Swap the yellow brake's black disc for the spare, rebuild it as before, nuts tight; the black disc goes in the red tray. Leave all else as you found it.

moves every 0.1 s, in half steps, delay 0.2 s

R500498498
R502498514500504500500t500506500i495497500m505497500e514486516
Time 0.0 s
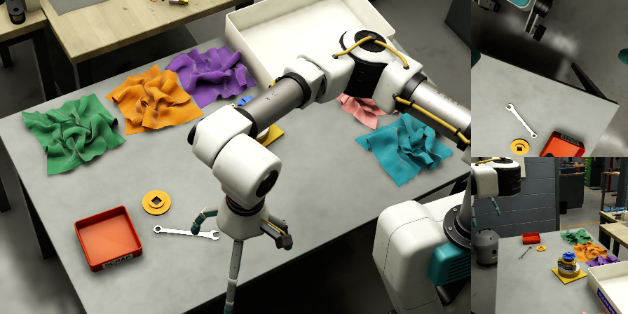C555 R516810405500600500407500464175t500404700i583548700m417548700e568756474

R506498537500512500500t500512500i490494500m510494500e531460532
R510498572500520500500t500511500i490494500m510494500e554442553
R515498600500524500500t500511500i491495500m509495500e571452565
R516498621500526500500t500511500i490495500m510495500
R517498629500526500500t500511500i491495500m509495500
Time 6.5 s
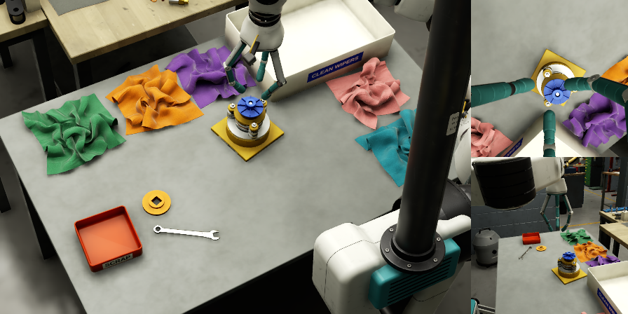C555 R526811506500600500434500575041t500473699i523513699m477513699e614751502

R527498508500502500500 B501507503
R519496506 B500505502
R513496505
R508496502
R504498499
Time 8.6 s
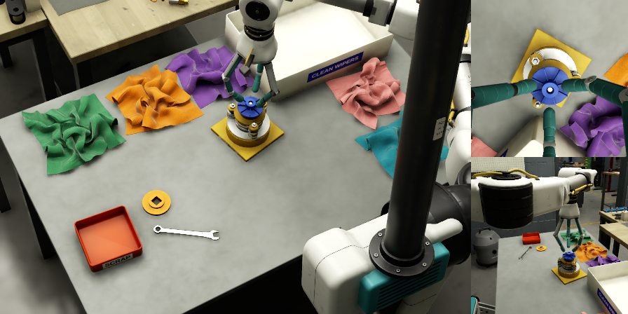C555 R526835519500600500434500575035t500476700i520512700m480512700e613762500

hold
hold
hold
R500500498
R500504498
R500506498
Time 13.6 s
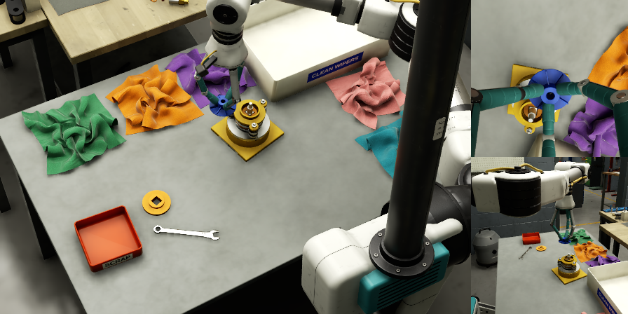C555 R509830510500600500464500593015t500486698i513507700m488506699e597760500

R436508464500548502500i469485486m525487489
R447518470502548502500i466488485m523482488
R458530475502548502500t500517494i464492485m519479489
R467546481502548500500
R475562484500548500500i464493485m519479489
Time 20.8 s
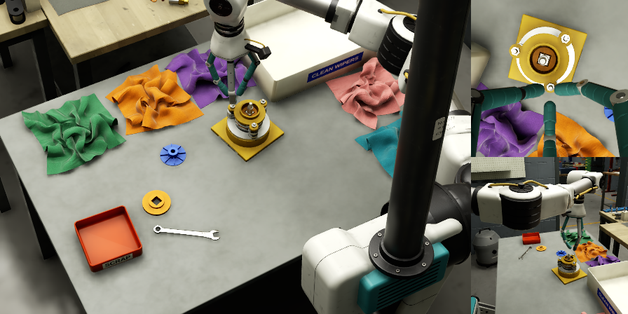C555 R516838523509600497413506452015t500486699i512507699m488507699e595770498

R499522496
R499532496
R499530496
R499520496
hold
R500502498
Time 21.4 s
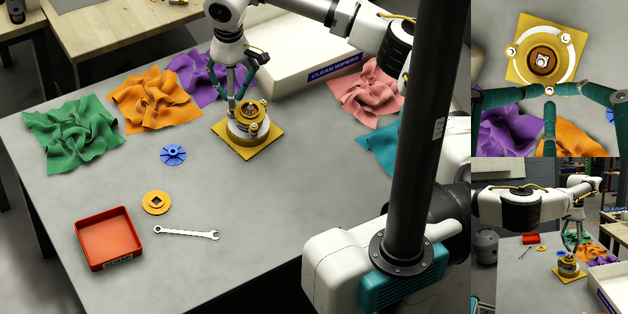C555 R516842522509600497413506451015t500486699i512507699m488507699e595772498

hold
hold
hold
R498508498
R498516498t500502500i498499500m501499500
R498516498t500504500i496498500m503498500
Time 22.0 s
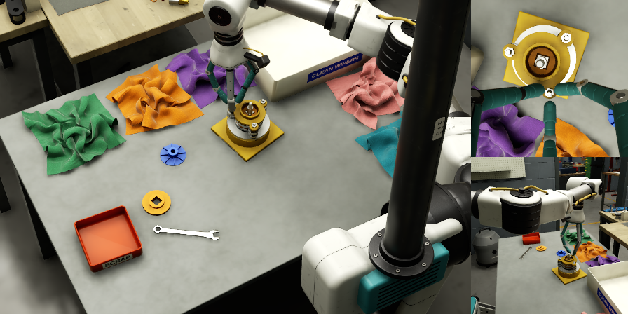C555 R516844522509600497413506451015t500486699i512507699m488507699e595772498

R500510498t500504500i496498500m503498500
Rt500505500i496498500m503498500
R500502498t500499500i496498500m504498500
Rt500502499i498499499m502499499
Rt500506498i493496497m507496497
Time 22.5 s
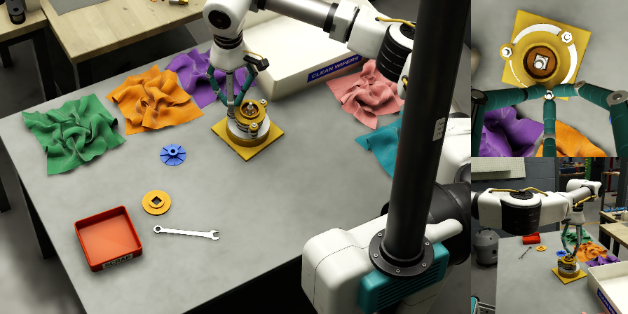C555 R516846522509600497413506451009t500489700i509505700m490506699e595773498

Rt500509497i491496496m508496496
Rm508496497
Rt500507498i492495497
Rt500506498m508495497
R500502498498476500500
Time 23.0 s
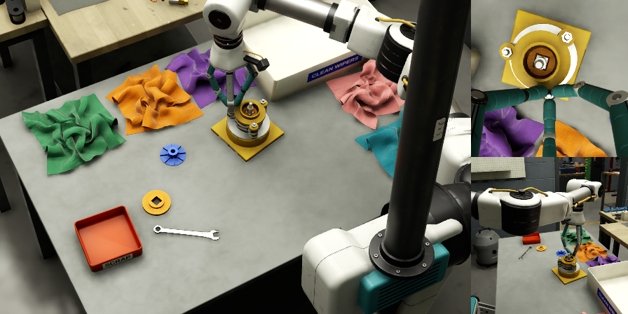C555 R516846522509600497413506451007t500491699i508505699m491505699e595774498

R500502498494434501500
R500502498491394502500
R498502498489372504500
R500502498487364503500m510497497
R500504498487362503500
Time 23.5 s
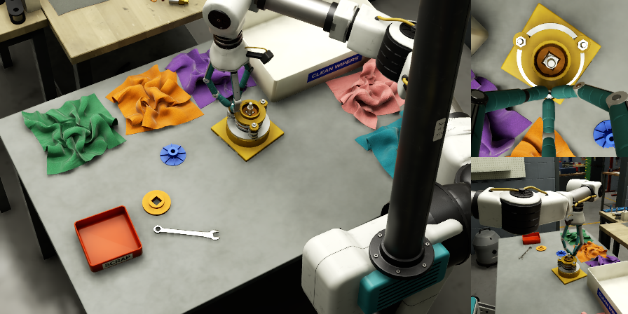C555 R516846522509600497437504422005t500492698i507505699m490504699e595773498

R500504498487360503500i497495499m505499499
R500504498487360503500t500506498i494494497m506497498
R500504498487360503500
R500504498487360503500
R500504498487360503500
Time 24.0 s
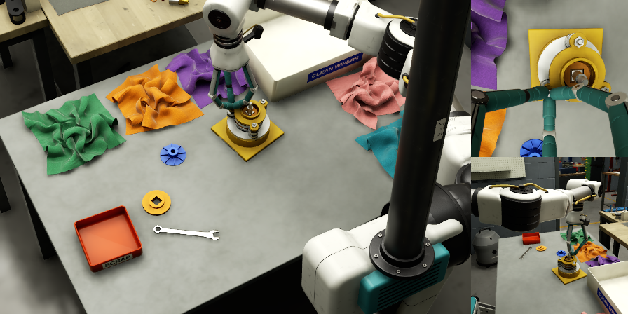C555 R516846522509600497529495405001t500492698i505504698m495503697e595771498

R500504498487360503500
R500504498487360503500
R500504498487360503500
R498504498487360505500
R498504498487360505500
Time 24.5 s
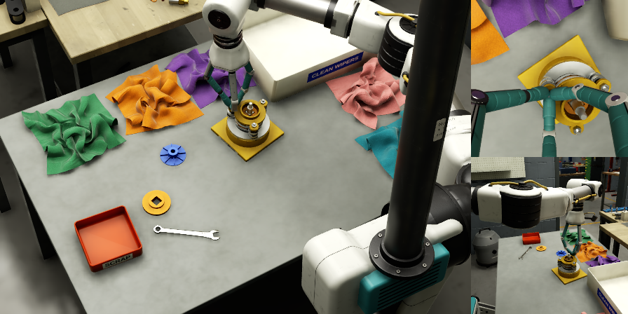C555 R516846522509600498596490473000t500493698i504504698m494503698e595769498

R500504498485360503500
R501504496487360503500
R501504496487358503500
R501504496487358503500
R501504496485360503500
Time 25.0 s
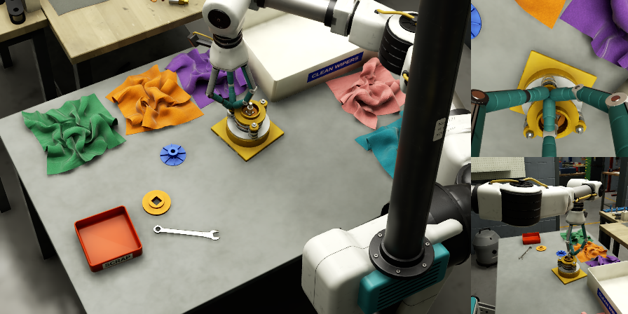C555 R516846522509600498575495566000t500493698i504505697m494503698e595768499

R501504496485360503500
R501506496485360503500
R503506497487360503500
R503506497487360503500
R502506498487360503500
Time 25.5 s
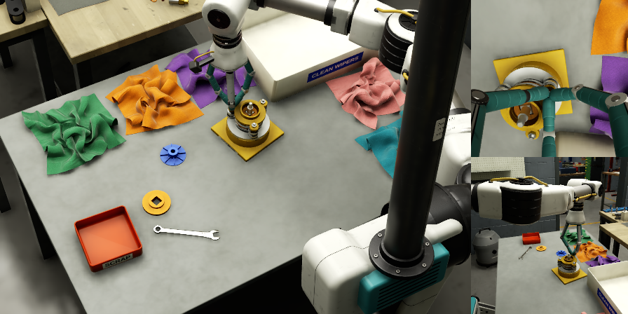C555 R516846522509600497486504599001t500493698i503504697m493503698e594767499

R502506498487384501500
R502506498492426500500
R502504500t500505499i497496499m507498498
R504502501t500501500i502499501m502500500
R504496501500496500500t500496501i507503502m497503501
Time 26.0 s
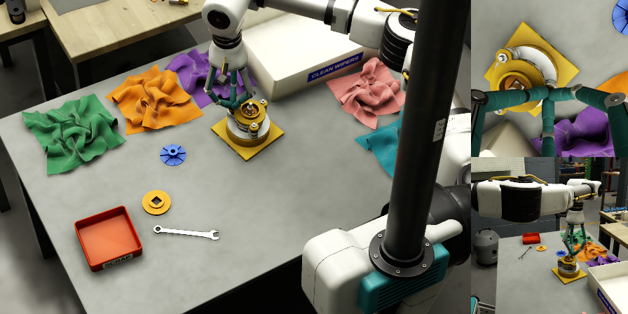C555 R515846522509600497420509559000t500492698i503503697m492502698e594766499

R504490501t500494501i509504502m495504502
R502486498i509504502m494505502
Rm498502501
Ri501500500
hold
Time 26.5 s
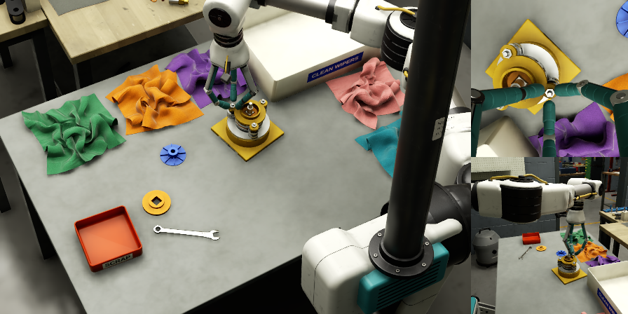C555 R516844522509600497418509556015t500486699i512507699m488507699e595766499

R498498498
hold
R498498498500506500500
R498498498504544499500
R500498498509590498500
R500498498511622496500
R500498498513638497500
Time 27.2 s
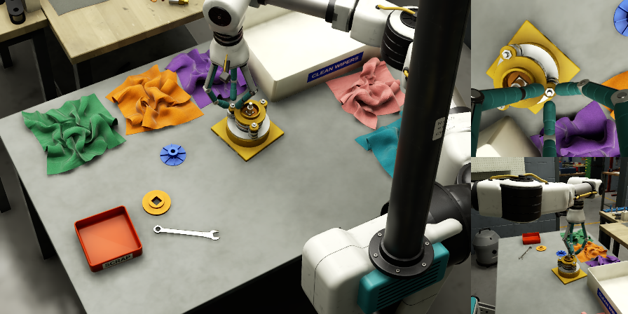C555 R516844522509600497422509562015t500486699i512507699m488507700e595765499

R498498498513642495500
R498498498513644495500
R499498496513644495500
R501498496515644495500
R500498498515644495500
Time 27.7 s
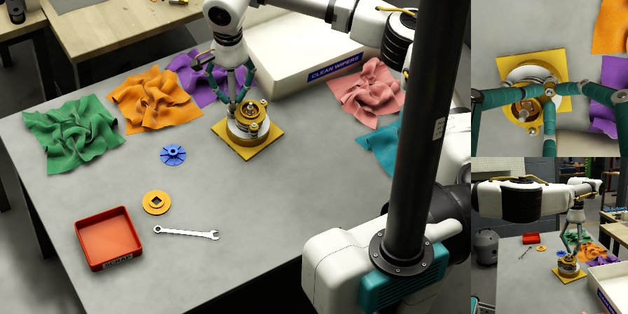C555 R516844522509600497504503600015t500486699i512507699m488507700e595766499

R500496498515644497500
R498498498515644497500
R500498498515642497500
R500498498513642495500
R500498498513644495500
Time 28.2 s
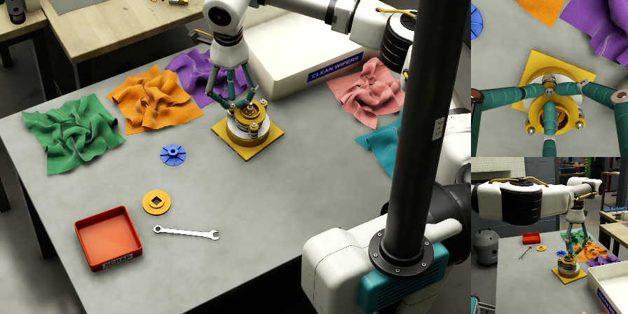C555 R516844522509600497587493548015t500486699i512507699m488507700e595767499

R499498496513644495500
R499498496513644497500
R498496498515644497500
R500496498515644495500
R500498498513644495500
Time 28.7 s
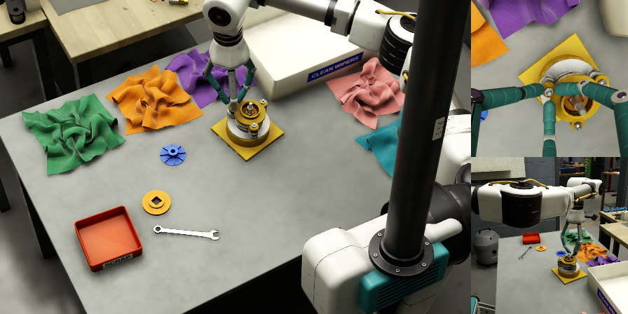C555 R516844522509600497586490450015t500486699i512507699m488507700e595769498

R498498498513644495500
R498498498513644497500
R498498498513644495500
R501498496513644495500
R500498498513644495500
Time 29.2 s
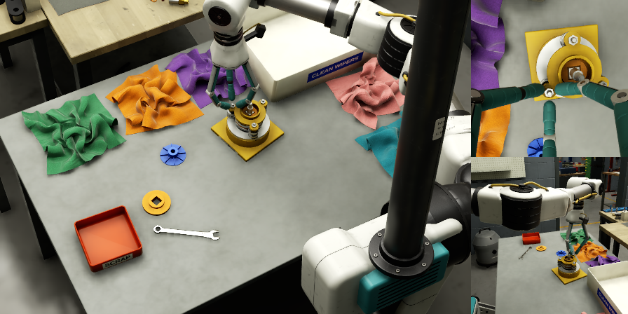C555 R516844522509600497501497400015t500486699i512507699m488507700e595770498

R500498498515642495500
R498498498515642495500
R499498496515644495500
R498496498513636497500
R498498498509598498500
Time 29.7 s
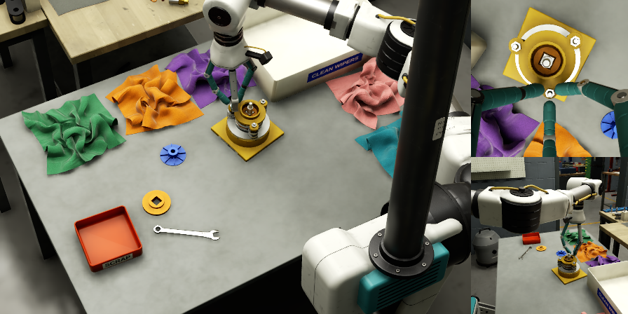C555 R516844522509600497415507447015t500486699i512507699m488507700e595772498

R498498498504554499500
hold
hold
R500496498
hold
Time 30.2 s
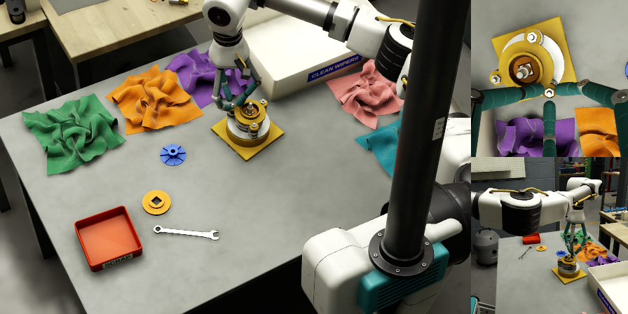C555 R516844522509600497401510508015t500486699i512507699m488507700e595774498

R500500498500502500500
R500508498502504500500
R500512498502506500500t500505500i496498500m504497500
R501510496
Rt500505500m505497500
Rt500501500i499500500m502499500
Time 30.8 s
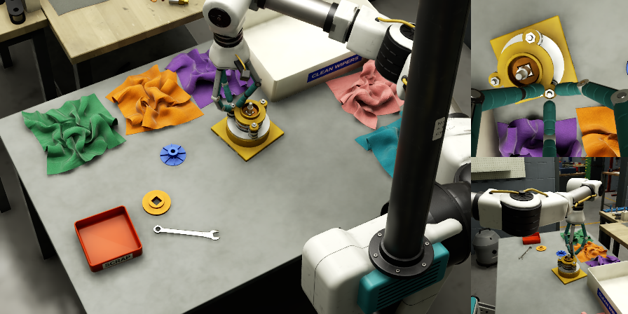C555 R516845522509600497401509511013t500487700i511506699m489506700e595774498

R498502498498474500500t500505498i495497498m507496497
R498502498494430501500i494496497m509496496
R498500498489390502500t500505498
R498500498487368503500i495496498m508497497
R499500496487358503500
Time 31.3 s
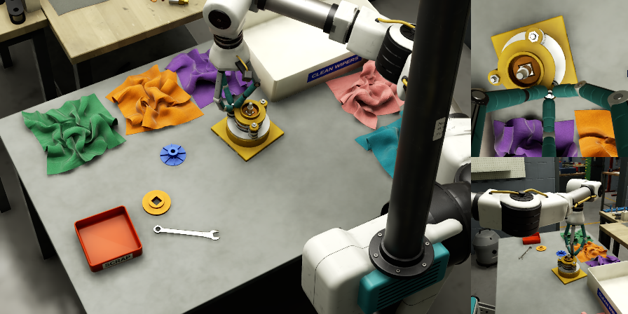C555 R516846522509600498400509498007t500491699i509505699m491504700e595774498

R501500496485354505500
R501502496485354503500
R500502498485354503500
R500502498487354503500
R500502498487352505500
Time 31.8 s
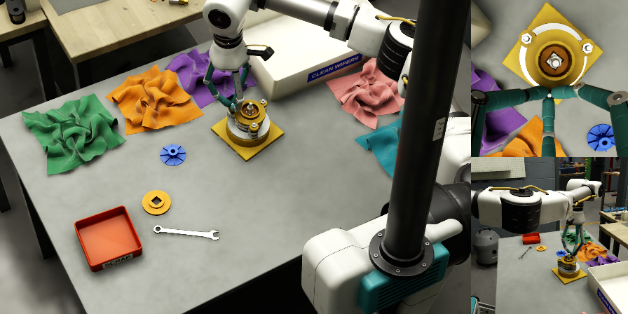C555 R516846522509600497446503416004t500492699i507505698m492503699e595772498

R500502498487352505500i498495499m507499498
R500502498487354503500
R500502498487354503500
R500502498485354503500
R500502498485354503500
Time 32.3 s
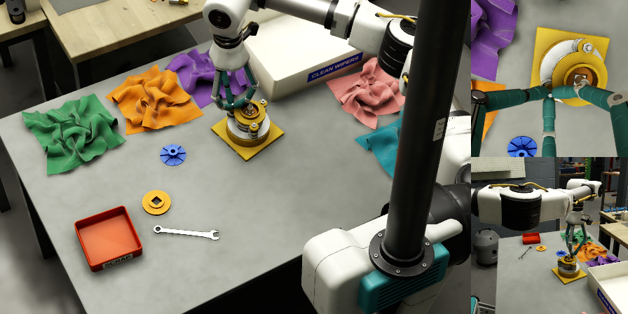C555 R516846522509600498545494411004t500492698i507505698m493504699e595770498

R500502498487354503500
R500502498487352505500
R502502498487352505500
R502502498485354503500
R500502498487354503500
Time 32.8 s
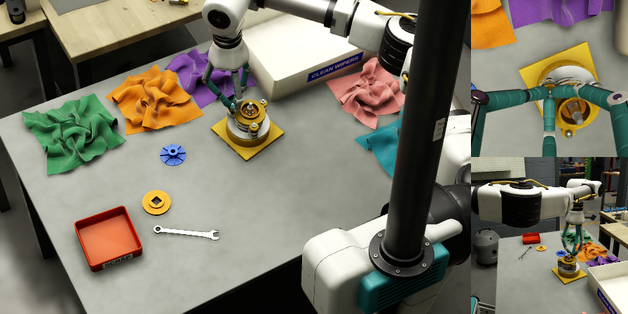C555 R516846522509600497599491494004t500493698i508505698m493504699e595769498

R500504498487354503500
R500504498487354503500
R500504500485352503500i498495499m507500498
R500504500485352503500
R500504498485354503500
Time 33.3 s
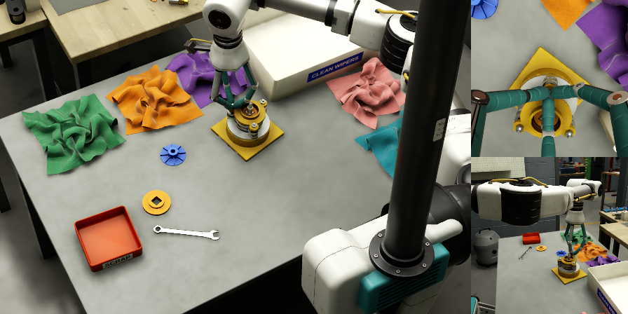C555 R516845522509600498556497583003t500493698i506504698m492502699e595768499

R500504498487354505500i500495500m508502498
R500504498487354505500
R500504498487354503500i497499500m505498499
R500504498487378501500
R500504498492422500500
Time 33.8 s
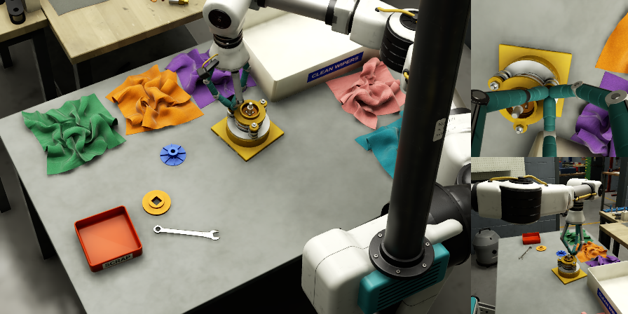C555 R516845522509600498457506590001t500492698i506501697m494504698e595767499

R500504498496462501500t500502499i499500499m503499499
R500500498t500501500i501499500m501501500
R500496498t500499500i501500500m500501500
R500488498t500498500i502500500m499502500
R500486498t500498500i503501500m498502500
